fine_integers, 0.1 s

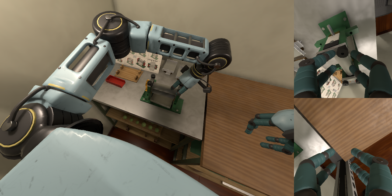R 371 -266 214, 0 0 -100, -51 -86 0, 32, tips 19 -24 131, 19 24 131, -19 24 131, -19 -25 131. L 465 46 181, 8 31 -95, -96 28 0, 30, tips 19 23 131, 19 -23 131, -19 -22 131, -19 22 131. Base. Head 29 56. Camera 116 32 561, 49 27 -83, 48 -88 0
37066,-26644,21410,30313,-8251,56,3243,1859,-2430,13074,1857,2433,13092,-1857,2412,13100,-1857,-2467,13137,46465,4622,18121,-17231,22987,2851,3041,1912,2326,13102,1857,-2335,13127,-1857,-2220,13070,-1857,2212,13079,0,0,0,4980,9789

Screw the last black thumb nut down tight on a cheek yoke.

37073,-26617,21418,30311,-8251,54,3202,1859,-2489,13064,1857,2407,13087,-1857,2471,13052,-1857,-2526,13064,45400,4642,18170,-24493,16127,4019,3001,1912,2307,13097,1857,-2307,13124,-1857,-2277,13078,-1857,2208,13050,-1,1,-1,4966,9789
